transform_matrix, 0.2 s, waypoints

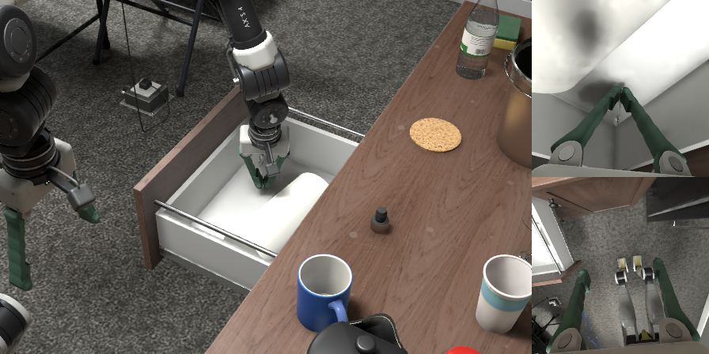R 429 62 381, 0 0 -100, 0 -100 0, 124. L 438 627 38, -8 13 -99, -86 -50 0, 1. Camera 998 -371 1153, -35 63 -69, 87 50 2
right matrix: 1.000 0.001 -0.002 0.429 0.001 -1.000 0.000 0.062 -0.002 0.000 -1.000 0.381; gripper: 0.124
left matrix: 0.497 -0.864 -0.080 0.438 -0.854 -0.503 0.133 0.627 -0.156 0.002 -0.988 0.038; gripper: 0.001

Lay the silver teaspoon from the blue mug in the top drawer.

right matrix: 1.000 0.000 -0.002 0.429 0.000 -1.000 0.000 0.061 -0.002 0.000 -1.000 0.381
left matrix: 0.497 -0.864 -0.077 0.434 -0.854 -0.503 0.134 0.627 -0.155 -0.001 -0.988 0.025; gripper: 0.000
